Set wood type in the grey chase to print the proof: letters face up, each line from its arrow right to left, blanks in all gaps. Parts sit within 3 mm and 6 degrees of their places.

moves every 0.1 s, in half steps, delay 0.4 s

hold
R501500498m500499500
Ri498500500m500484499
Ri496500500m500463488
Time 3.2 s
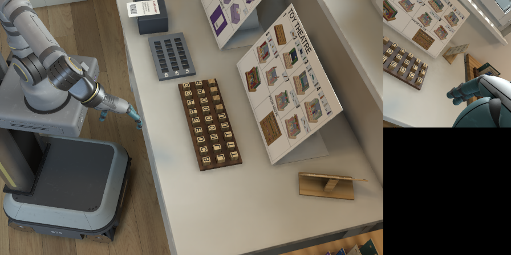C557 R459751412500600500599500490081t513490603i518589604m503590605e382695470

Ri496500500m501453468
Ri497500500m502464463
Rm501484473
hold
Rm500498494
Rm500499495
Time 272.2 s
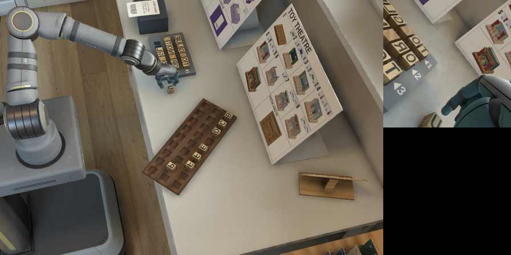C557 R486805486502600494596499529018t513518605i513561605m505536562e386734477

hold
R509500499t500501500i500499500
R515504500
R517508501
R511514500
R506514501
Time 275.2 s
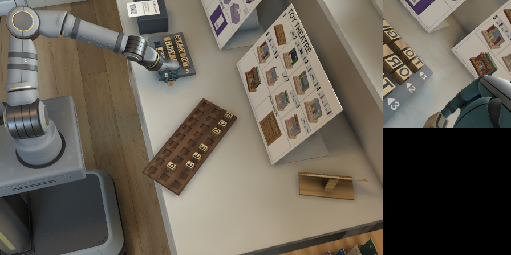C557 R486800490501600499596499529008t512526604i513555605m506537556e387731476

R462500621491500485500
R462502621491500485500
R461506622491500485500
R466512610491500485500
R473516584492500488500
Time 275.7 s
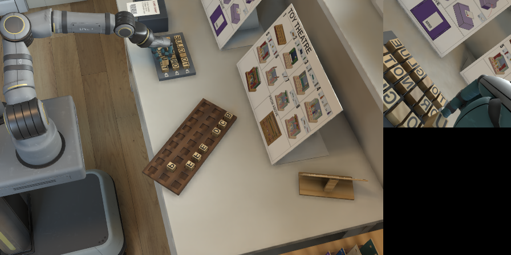C557 R480798511511599492595492529008t512526604i513555605m506538553e377744481

R484514554495500491500
R491510527
hold
hold
hold
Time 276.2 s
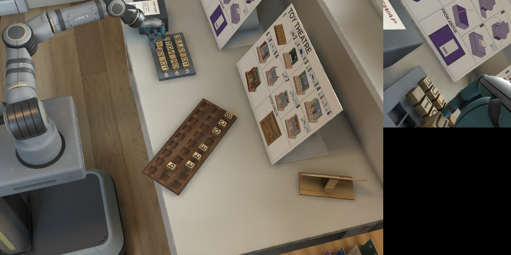C557 R473799532520597486594485529008t512526604i513555605m506538553e375758484

hold
R500508500503500499500
R498518499e492518499
R498524499
R501522498501500498500
R500518500
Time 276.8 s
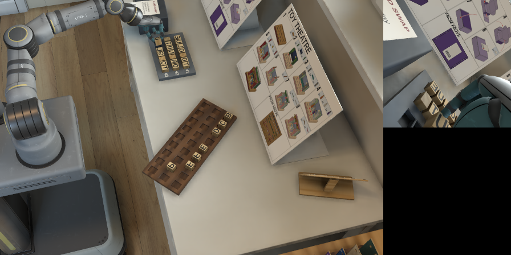C557 R472800535522597486594483530008t512526604i513555605m506538553e375761485

R497514501502500501500
R500512500509500510500
R506510496515500522500
R513512490523500532500
R514514488526500537500
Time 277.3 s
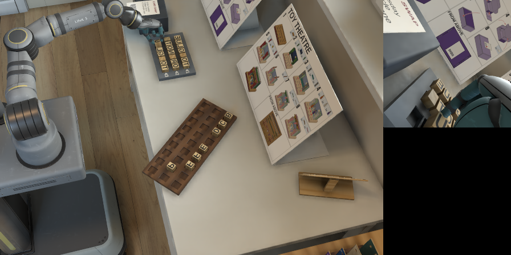C557 R472804535522597487594482529008t512526604i513555605m506538553e374764485

R510510491521500528500
hold
hold
hold
hold
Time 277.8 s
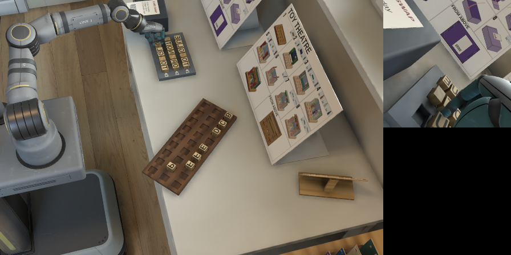C557 R473807534509600496596492528008t512526604i513555605m506538553e378757485

Rt501507498i501492497
Rt500502499i500497499
Rt500499500i500501500
Rt500499500i500501500
Rt500498500i500502500
Rt500498500i500502500
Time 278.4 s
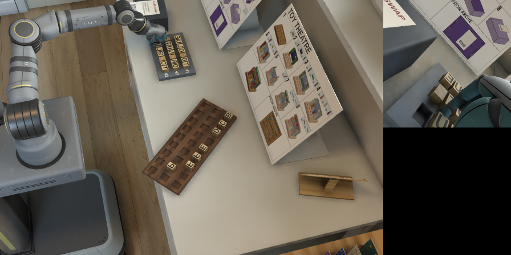C557 R473808534502600501596498528009t512525604i512555605m506538553e380754484

Rt500498500i500502500
Rt500498500i500501500m500500502
Rm500499505
Rt501498500m500499506
Ri500499500m500499506
